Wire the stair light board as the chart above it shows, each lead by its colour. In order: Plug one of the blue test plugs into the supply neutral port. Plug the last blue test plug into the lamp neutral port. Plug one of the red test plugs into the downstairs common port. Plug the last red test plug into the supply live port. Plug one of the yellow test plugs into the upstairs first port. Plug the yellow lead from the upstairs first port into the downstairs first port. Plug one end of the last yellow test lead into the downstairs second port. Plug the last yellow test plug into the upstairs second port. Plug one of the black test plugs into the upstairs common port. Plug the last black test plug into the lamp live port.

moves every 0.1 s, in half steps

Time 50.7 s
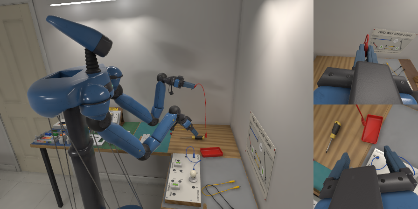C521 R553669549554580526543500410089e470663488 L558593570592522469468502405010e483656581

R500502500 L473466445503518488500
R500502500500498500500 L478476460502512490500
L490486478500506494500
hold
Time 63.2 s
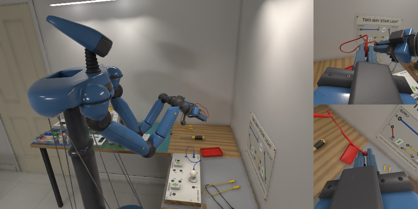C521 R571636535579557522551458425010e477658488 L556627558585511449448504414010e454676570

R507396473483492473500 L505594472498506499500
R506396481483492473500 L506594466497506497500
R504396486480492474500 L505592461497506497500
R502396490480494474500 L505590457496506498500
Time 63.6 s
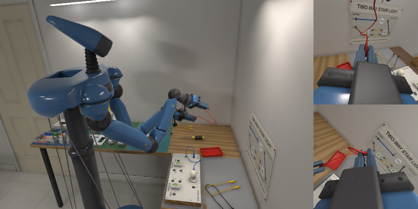C521 R572613531588544519545438436010e482653491 L557648550583508445444503417010e441680565

R503398493480494474500 L508590456496504500500
R502404494480494476500 L507586457
R502414494481496479500 L505576461497500501500
R502426494484498482500 L503566467
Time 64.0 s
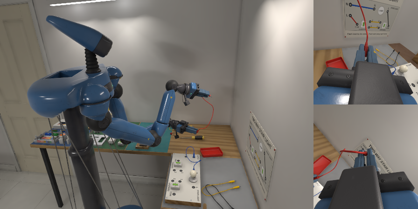C521 R572593530594531517535422448010e486646496 L559666541582507444444501417010e434681562

R502442494486498486500 L502554475
R502456496490498487500 L501540481499500502500
R501476498 L500522489
hold
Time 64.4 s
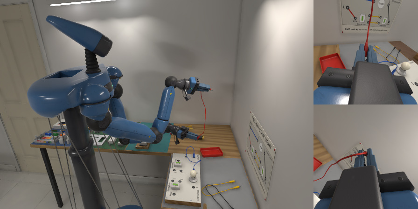C521 R573585529595525516530417453010e488642498 L559674537582507444444500417010e432681561

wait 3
L500498500500500500540
L500498500500500500540
L500500500500500500540
L500500500500500500540
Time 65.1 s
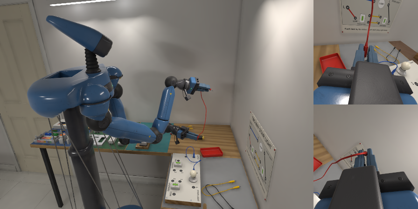C521 R573585529595525517530417453010e488642498 L559673537582507444443500418020e432681561

L500498500500500500540
L500498500500500500540
L500500500500500500529
hold
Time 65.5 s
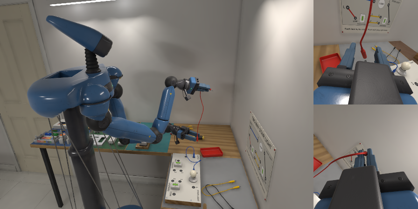C521 R573585529595525517530417453010e488642498 L559673537582507444443500418054e433681561

hold
hold
L498498499502500501500
L498498499507500509500
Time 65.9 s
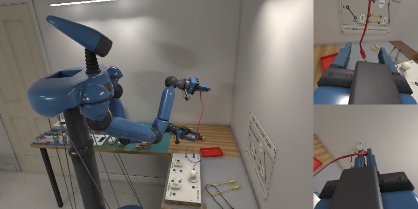C521 R573585529595525517530417453010e488642498 L559673537582509444443500417071e432681561

L498500499515500521500
L499500502517500527500
L498502504517500527500
L497500503519500527500
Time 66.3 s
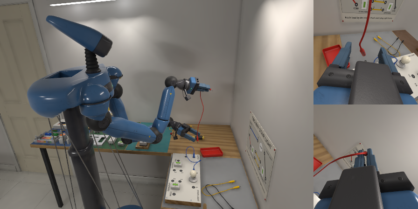C521 R573585529595525517530417453010e488642498 L559674538578532446444500417071e437680561

L497500501519500527500
L497500503518500525500
L495500502518500525500
L495500502519500527500
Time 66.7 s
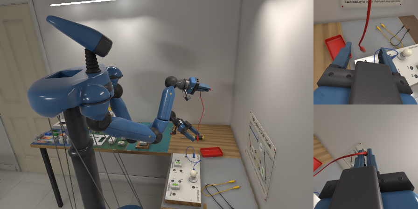C521 R573585529595525517530417453010e488642498 L558674538570554453444500417071e445679561

L497498503519500527500
L496498505517500527500
L494498504517500527500
L494498504517502527500
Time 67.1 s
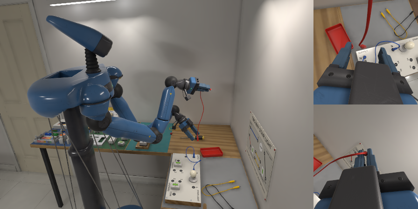C521 R573585529595525517530417453010e488642498 L557673539557573461444500417071e456676561

L494498504516502524500
L497498503511500515500
hold
hold
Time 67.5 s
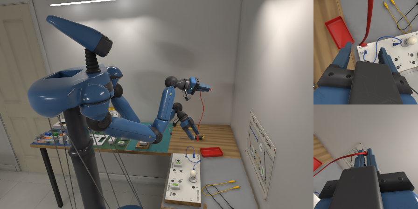C521 R573585529595525517530417453010e488642498 L557673540549580466444500417071e463673560

hold
L505506498499500497487
L512514496498500495500
L513518495
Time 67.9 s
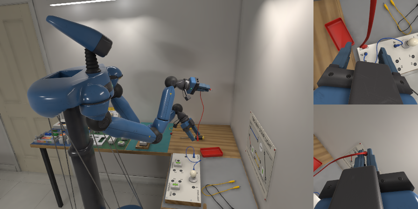C521 R573585529595525517530417453010e488642498 L558675539551579465444500417071e462673560

L510516496499500497500
L508508497499500497500
L503502499
hold
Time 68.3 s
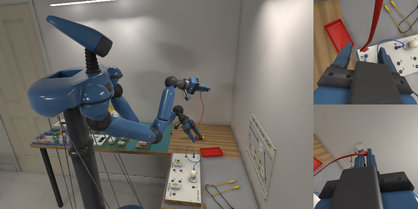C521 R573585529595525517530417453010e488642498 L560677539552578465444500417061e461673560

hold
hold
hold
L498498499490500487460
L497498501484500476460
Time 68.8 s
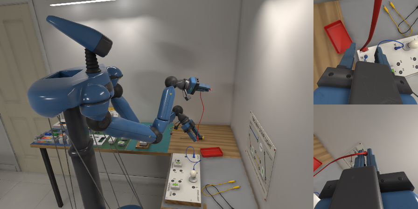C521 R573585529595525517530417453010e488642498 L560677539555575463444500417044e459674560

L497498501490500483460
L498498499496500494471
hold
hold
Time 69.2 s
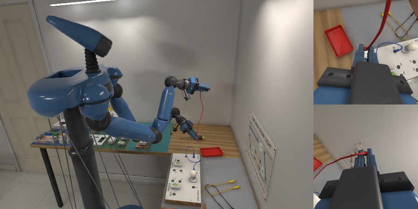C521 R573585529595525517530417453010e488642498 L559677539560569459444500417011e454676561

hold
hold
hold
hold
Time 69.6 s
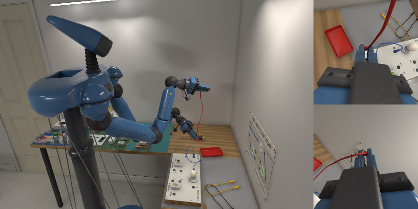C521 R573585529595525517530417453010e488642498 L559677539560569459444500417010e454676561

hold
hold
R491522501504504506500 L498500506500504500500
R480548502511510511500 L495502511502506501500
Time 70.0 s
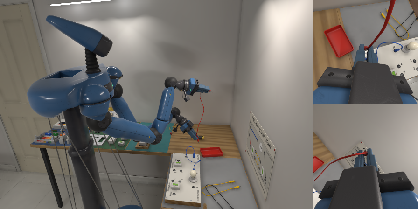C521 R571589529595528515531419450010e487643498 L559677540559569458442500418010e454676561

R469568502517514516500 L491504516502508501500
R462580502520516519500 L489504517500510500500
R459588500520518519500 L487504521500510500500
R459594500521518522500 L489504521502510501500
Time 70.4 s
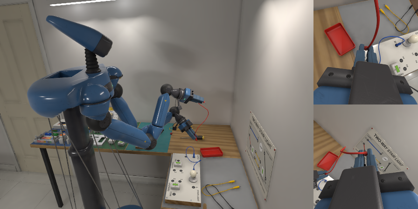C521 R563607530592539508535433434010e479651497 L557678544556569455436501423010e454676563

R457598499521518522500 L489506521501510503500
R457598499521518522500 L489508521501512503500
R456598501519516521500 L488508523502512501500
R456598501519516521500 L488508523502510501500
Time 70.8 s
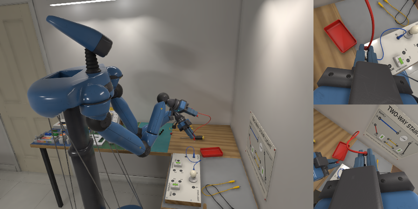C521 R553629530585552504534450420010e470660493 L554680549551570451430501429010e455676565

R454598500519516521500 L486508522501510503500
R454596500518516518500 L488506523500510500500
R454596500518518518500 L488506523500510500500
R452598500518518520500 L486508522501510503500
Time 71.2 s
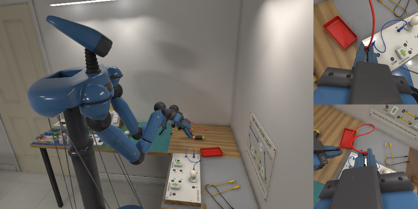C521 R543651530577564502529467410010e460668487 L551682554546571447425500434010e455676567

R452598500518518520500 L487508521502510501500
R454596500519520521500 L489508521500510500500
R454594500521520522500 L488508523499512502500
R456594501521518522500 L488506523502512501500
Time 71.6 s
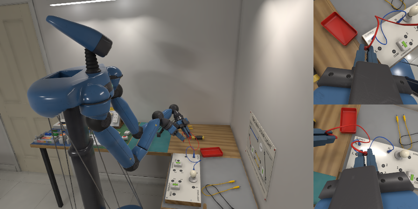C521 R533673530566575501519486403010e452673480 L549684559541571443419500441010e455675570

R459594500520518519500 L490506520502510501500
R463590500518518518500 L490506518502510501500
R472582499514512514500 L493504512
R483574499507506509500 L495502507500504500500
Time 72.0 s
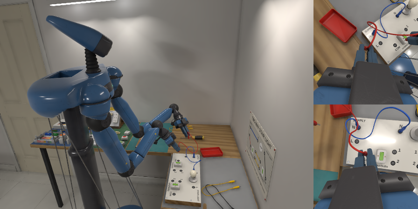C521 R526693530556583504509499400010e446677473 L547685563538572442416501446010e456675571

R492560499505504504500 L497500503
R498544499
R500524500500500500500
L500500500
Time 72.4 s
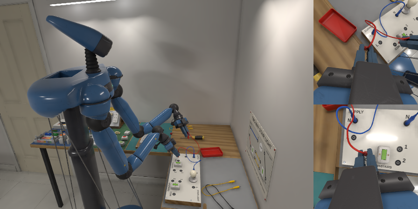C521 R525701530556583504507500400010e444678470 L547685563537572441415500447010e456675572

hold
hold
R498506499500500496500
R498514499500498489500
R500518500
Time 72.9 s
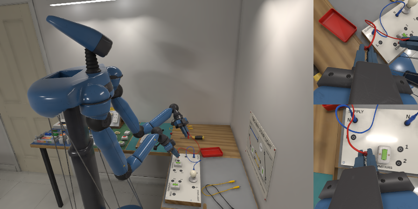C521 R525702530559581504508499400010e442679468 L547685563537572441415500447010e456675572

R500516500
R500516500
R500518500
hold
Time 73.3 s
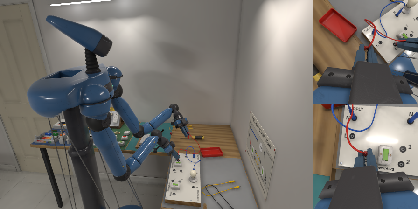C521 R525706530559580505508500400010e441679467 L547685563537572441415500447010e456675572

R498504499
hold
hold
R499510497498502504500
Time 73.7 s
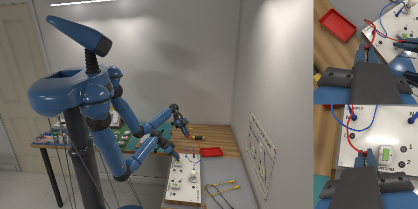C521 R525706530560580505508500400010e441679467 L547685563537572441415500447010e456675572

R497520497
R496526494498500506500
R494532493497500507500
R494526493
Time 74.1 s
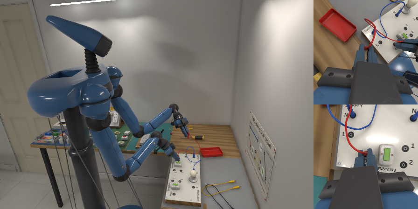C521 R525709530559580504508500400010e441679467 L547685563537572441415500447010e456675572

hold
hold
R497510497498500504500
R498498499500500500500
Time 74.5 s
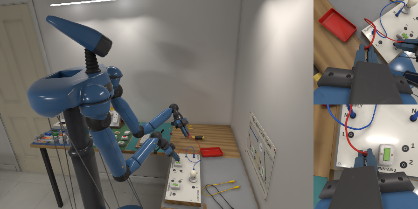C521 R525709530560580505508500400010e441679467 L547685563537572441415500447010e456675572

R500496500
hold
hold
hold
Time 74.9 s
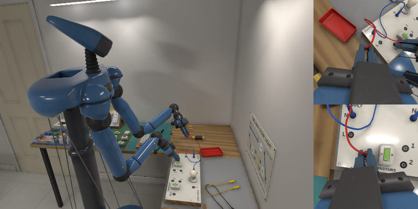C521 R525709530559580504508500400010e441679467 L547685563537572441415500447010e456675572

hold
R498494499500500500510
R498494499498500499509
hold
R498498499
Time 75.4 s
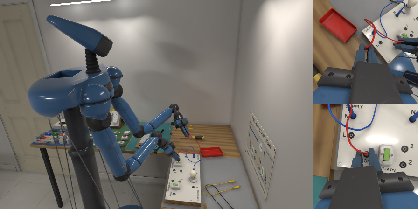C521 R525708530559580504508499400019e441679467 L547685563537572441415500447010e456675572

R498498499
R492478499502500501500
R483452499
R480430496502498501500 L500500496502500501500
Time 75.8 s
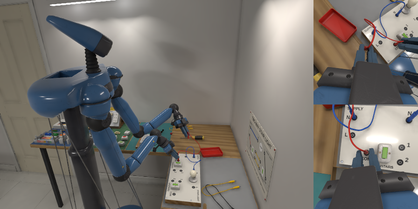C521 R523703530559580505508500400019e441679467 L547685563537572441415500447010e456675572

R482416490504494502500 L496500488504500502500
R509430473512486503500 L490502468507498505500
R537452457520478504500 L483504447510496508500
R550468447522476505500 L482504434513498510500
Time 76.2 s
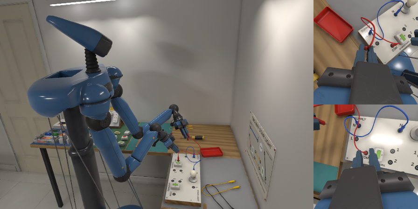C521 R525688524556581518518509402019e442679465 L545686556535576446416500445010e455676568

R553482446522476505500 L481506431514498508500
R550514452522478505500 L483514441510498506500
R542542461518480503500 L484524450508498506500
R529552473512486503500 L487540464507498505500
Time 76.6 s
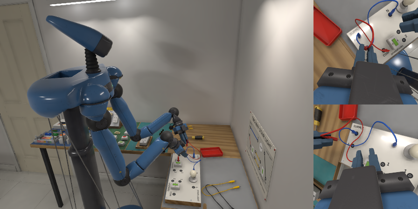C521 R536690514548578540534525409019e443680459 L541689543531583454417500444010e452677563

R516548483506494502500 L491550479505498504500
R506530492 L495552491
L499544497
R500500500500500500500 L500524500
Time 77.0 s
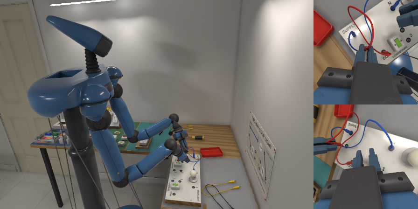C521 R538697511546577543536528411019e442680458 L540700540530584456418500443010e447678561

hold
L500500500
hold
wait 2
L498506504496500498500
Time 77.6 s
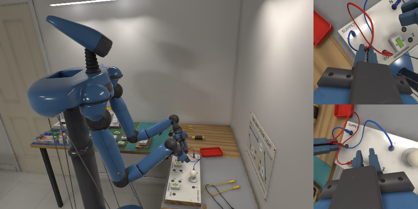C521 R538697511546577543536528411019e442680458 L540701540530584456418500443010e447678561

L498512506493500497500
L498514504
L497514501
L498516499
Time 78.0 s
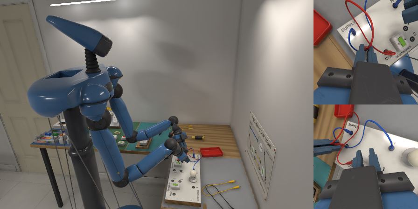C521 R538697511546577543536528411019e442680458 L540704540531582453417499444010e445679562

L500518500
hold
L500510500
hold
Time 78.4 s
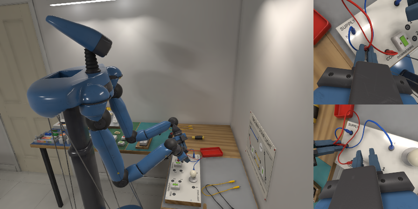C521 R538697511546577543536528411019e442680458 L539706540532582453418499443010e444679562

hold
R500500500 L498512499501500503500
L496520500503500503500
L494526500
